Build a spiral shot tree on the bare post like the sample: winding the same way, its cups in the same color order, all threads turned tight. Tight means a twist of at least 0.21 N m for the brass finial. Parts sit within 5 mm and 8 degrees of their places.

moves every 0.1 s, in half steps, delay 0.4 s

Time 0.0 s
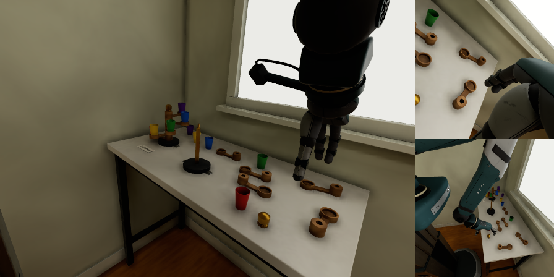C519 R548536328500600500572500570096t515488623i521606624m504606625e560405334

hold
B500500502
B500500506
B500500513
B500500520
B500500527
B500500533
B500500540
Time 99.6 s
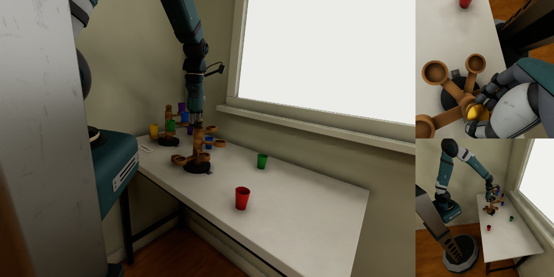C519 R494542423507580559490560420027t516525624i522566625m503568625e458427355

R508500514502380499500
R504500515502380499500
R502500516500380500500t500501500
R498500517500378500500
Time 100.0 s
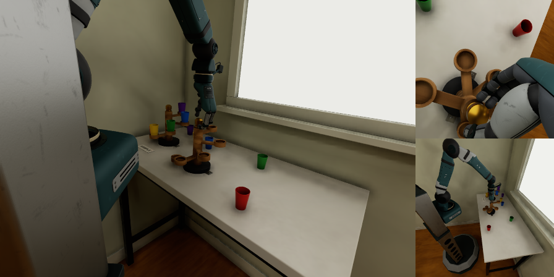C519 R495542424463580547549560437037t515521624i522572625m503573625e461428356

R494500515500380500500
R490500513502380499500
R489500512502380499500
R486500508500380500500
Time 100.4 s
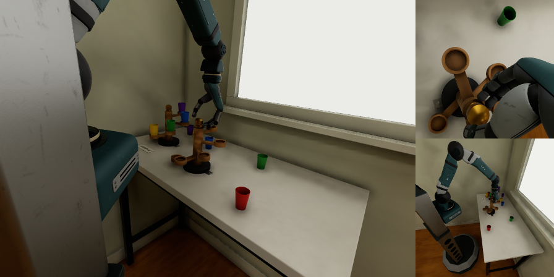C519 R495542425440580502580560497037t515521624i521573625m504573625e465431360

R484500505500378500500
R483500501500380500500
R483500498500380500500
R485500494500380500500
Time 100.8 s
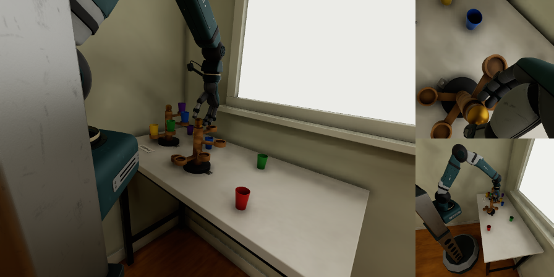C519 R494542426460580455553560560037t515521624i521573625m504573625e466434365

R485500491500380500500
R488498489498380501500
R492498486498380501500
R495500484500380500500
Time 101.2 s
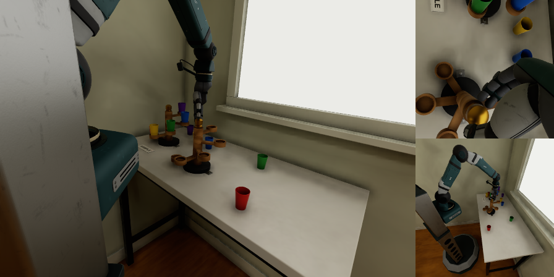C519 R493542426510580441487560579037t515521624i521573625m504573625e463435368

R498500484500380500500
R502500483498380501500
R506500485498380501500
R510502487500380500500
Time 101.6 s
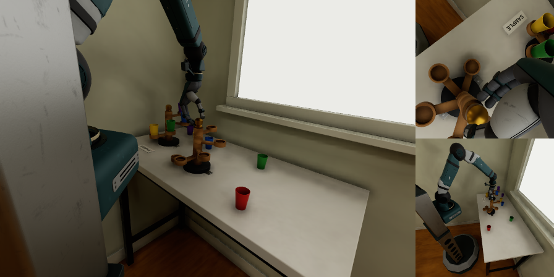C519 R492542425552580470431560540037t515521624i521573625m504573625e459432365

R511502488500388500500
R506502495500430500500
R502500499500474500500
hold
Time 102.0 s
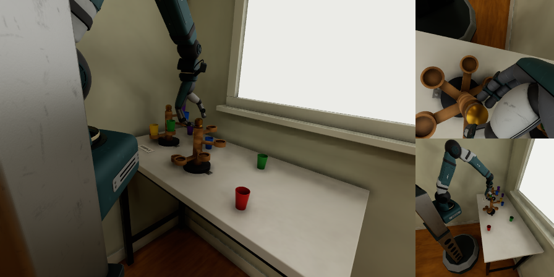C519 R492542424556580521425560472037t515521624i521573625m504573625e456429360

hold
R501500502t500505500i500496500m500495500
R501502502498508501500
R497502505500550500500t500505500i500496500m500495500
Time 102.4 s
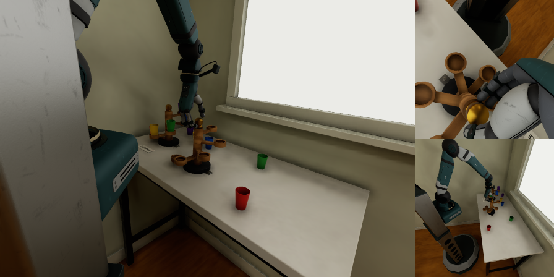C519 R493542423538580547450560438037t515521624i521573625m504573625e456427357

R492500509500594500500t500504500i500496500m500498500
R493500513500618500500t500499500i500496500m500499500
R495502517500622500500t501509498i500496499m500496499
R500502516500622500500t502518495i499491497m500493497
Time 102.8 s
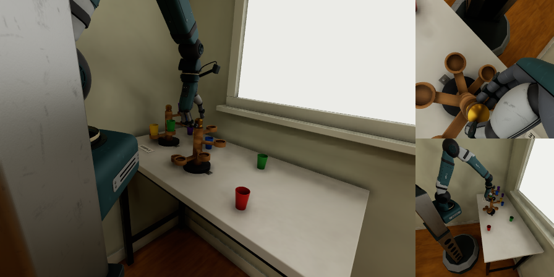C519 R493542424540580544446560441030t515525624i521570625m504569625e456427357

R502500516502622499500t503527491i499486495m500491496
R506500513502622499500m500490496
R508502514502622499500i499485496
R512502511500624500500t503519494i500489497m500492498
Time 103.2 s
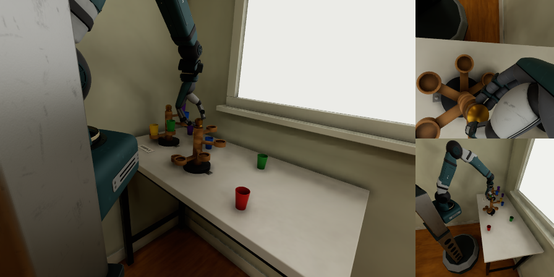C519 R492542424560580499420560501028t514525624i521567625m504569626e457430362

R513502507500622500500t502514496i500492498m500494498
R514502504500622500500t502509498i500496499m501496499
R514502502502622499500t501506499i500498500m501497500
R516502498502622499500
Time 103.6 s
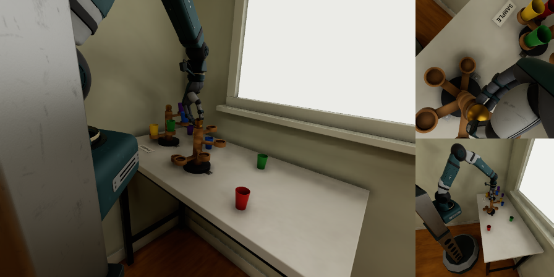C519 R492542426537580453451560563025t514527624i521567625m504568625e460434367

R513502494500622500500
R511502491500624500500
R508502488500622500500
R506502485500622500500
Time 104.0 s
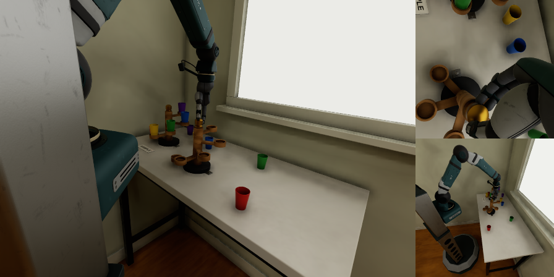C519 R494542426486580442518560578027t514526624i521566625m504568625e464435368

R503502485500622500500
R498502484498622501500t503507499m500497499
R495502484498622501500
R492502486500622500500
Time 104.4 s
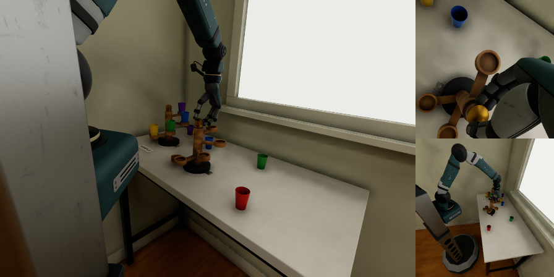C519 R495542426446580475572560535026t513526624i521566625m504568626e466434364

R488502489500622500500t503506499m500496499
R485502491498622501500
R485504494498622501500
R483504498498624501500
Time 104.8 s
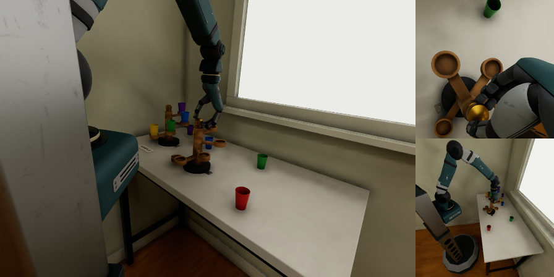C519 R495542425446580526572560466026t514527624i521567625m504569626e464430358

R483502501500616500500
R490502503500572500500
R495502504500526500500
R500502503500504500500
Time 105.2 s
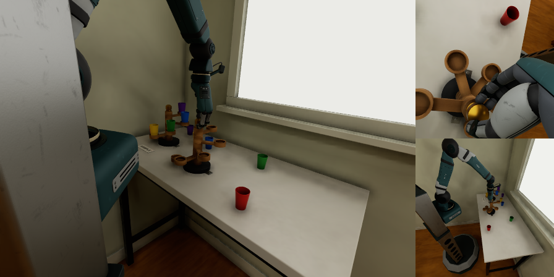C519 R494542423486580559518560422026t515527624i521567625m504569626e460427355

hold
R500502503500498500500t501504499m500496499
R501502502500488500500t500501500i500499500m500499500
R503502500500472500500t500499500i500501500m500501500
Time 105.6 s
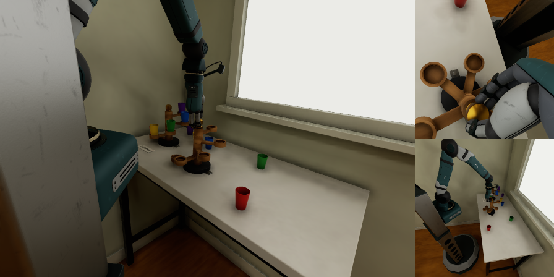C519 R494542423513580559483560422026t516527624i521567626m504569626e457427355

R508500501500436500500t500497500i500503500m500504500
R512500503500402500500t500495500i500505500m500506500
R514500504500384500500m500503500
R513498507500380500500t500497500
R512498511500378500500
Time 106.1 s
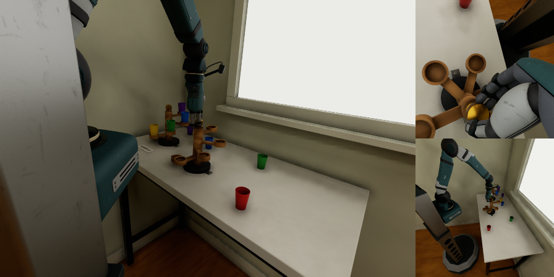C519 R494542423507580560490560421027t516527625i521568626m504569626e458427355

R510500515502380499500
R505500516502380499500m500499500
R500500516502380499500
R497500515500380500500
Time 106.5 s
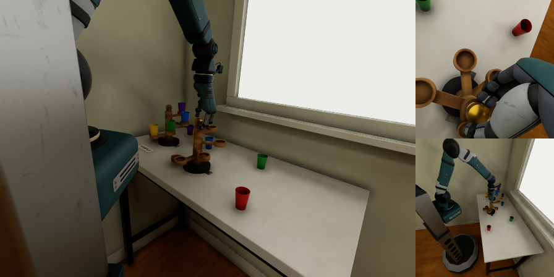C519 R495542424463580547549560436036t516522624i521573626m504574626e461428356

R494500515500378500500
R491500515500380500500
R487500513502380499500
R486500508500380500500
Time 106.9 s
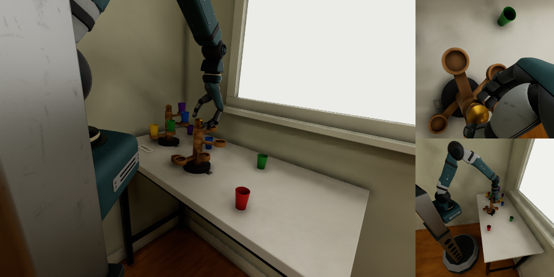C519 R495542425440580502580560497036t515522624i522573626m504573626e465431360

R484500505500380500500
R484500502500378500500
R483500498500378500500
R485500494500380500500
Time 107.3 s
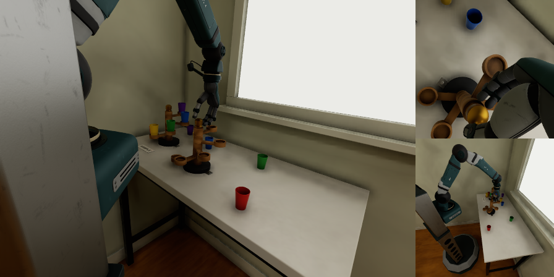C519 R494542427460580455553560560036t515522624i522573626m504573626e466435366

R487500490500380500500
R488498489500380500500
R490498485498380501500
R495500484498380501500
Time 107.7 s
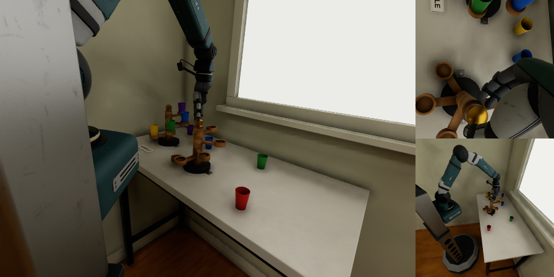C519 R493542427510580441487560579036t515522624i522573626m504573626e463435368

R498500484500380500500
R502500483500380500500
R505500483498380501500
R510502487498380501500
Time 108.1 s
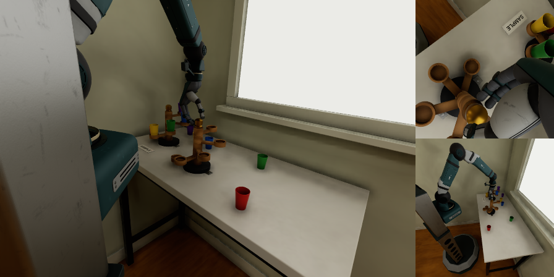C519 R492542425552580470431560540036t515522624i522573626m504573626e459432365

R511502491500390500500
R506502495500430500500
R502500499500474500500
hold
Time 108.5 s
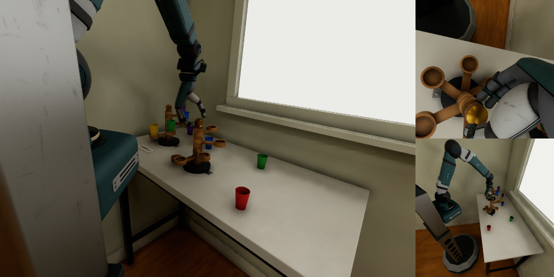C519 R492542424556580521425560472036t515522624i522573626m504573626e456429359

hold
Rt500505500i500494500m500494500
R501502502500508500500
R497502505500550500500t500505500i500494500m500494500
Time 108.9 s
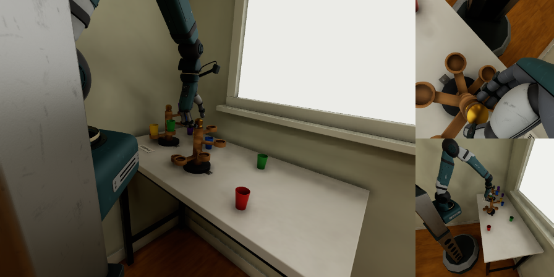C519 R493542423538580547450560438036t515522624i522573626m504573626e456427357

R493500511500594500500t499500500i500498500m500499500
R494500515500618500500t500506498i499495498m500497498
R495502517500622500500
R498500517500624500500t501507499i499494499m500495499
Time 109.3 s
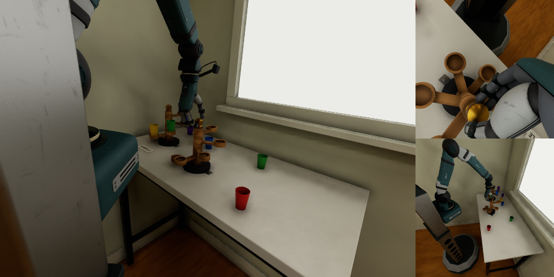C519 R493542424541580544446560441028t515525625i522568626m504569626e456427357

R502500516502624499500
R507500515502622499500i500495499
R510502513502622499500
R512502511502622499500
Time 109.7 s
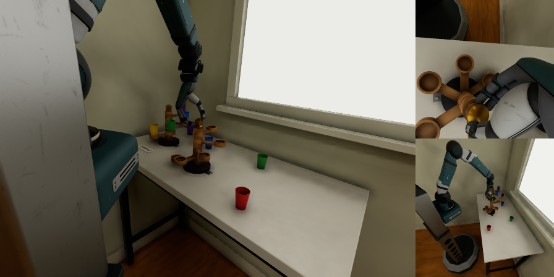C519 R492542424560580499420560500027t515526624i521567625m504568625e457430362

R513502507500622500500
R515500503500624500500t501507498
R516502500500622500500
R515502496502622499500
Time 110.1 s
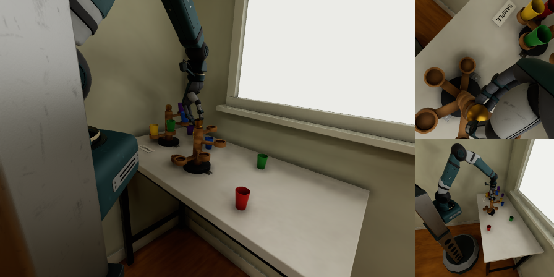C519 R492542426537580453451560563026t515526625i521566625m504568626e460434367

R512500493502622499500
R513500490500622500500
R508502488500622500500
R506502485500622500500
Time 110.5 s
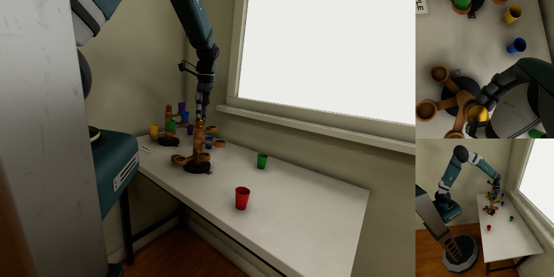C519 R493542426486580441518560578026t514526624i521565625m504567626e464435368

R503502485500622500500
R499502483498622501500
R495502484498624501500m501495498
R492502486500624500500
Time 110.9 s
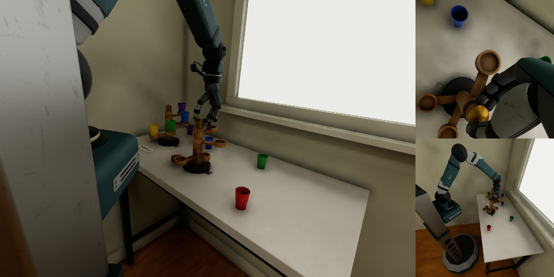C519 R495542426446580475572560535025t514526624i521565625m504568626e466434364

R488502489500622500500
R485502491498622501500
R483502495498622501500
R483502498498622501500
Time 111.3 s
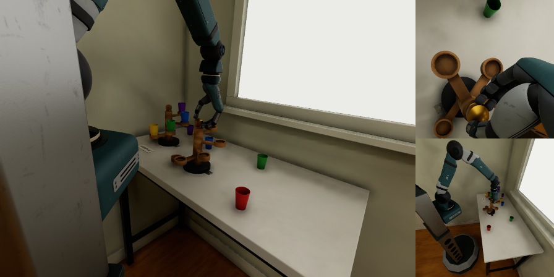C519 R495542425446580527572560465025t514526624i521565625m504568626e464430358

R483502501500612500500
R488502504500572500500
R495502504500528500500
hold
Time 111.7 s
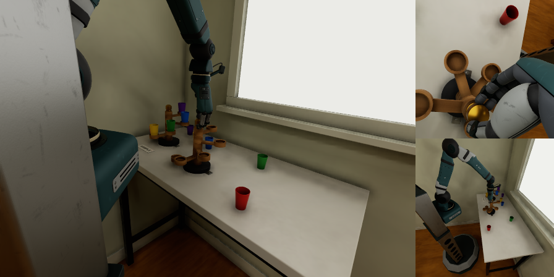C519 R494542423487580559517560422026t514527624i522566625m504569626e460427355

hold
R500500503500488500500t500504499i499497499m500496499
R501500502500472500500t500501500i500499500m500499500
R507498502500436500500t500499500i500501500m500501500
